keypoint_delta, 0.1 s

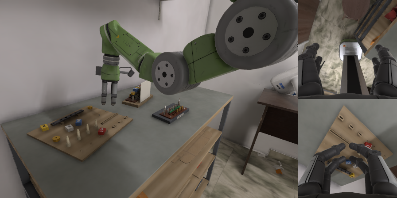R -150 253 590, -10 99 -3, 25 0 -97, 7, tips 18 -12 146, 18 12 147, -18 12 146, -18 -12 146. L -255 166 66, 0 100 0, 16 0 99, 126, tips 18 74 147, 18 -74 147, -18 -74 147, -18 74 147. Base. Camera 357, 2 37 93, 100 -6 0

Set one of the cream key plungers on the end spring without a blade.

R458514457502500507496500497t500500500i500499500m500499500r500500500 L500500500500500500500500500 B500500500
